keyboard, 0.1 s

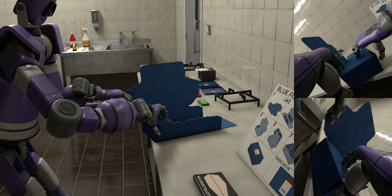R 33 487 1258, 38 85 37, 15 -45 88, 76, tips 15 1 125, 22 92 125, 4 92 125, -13 93 121. L -113 438 1307, 42 89 17, -82 45 -34, 54, tips 15 -12 125, 21 -81 125, 4 -81 125, -13 -82 122. Base. Camera 1420, -1 28 96, 100 4 0

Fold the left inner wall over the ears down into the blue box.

R> x2 L> d19 r1 w4 k1 j4
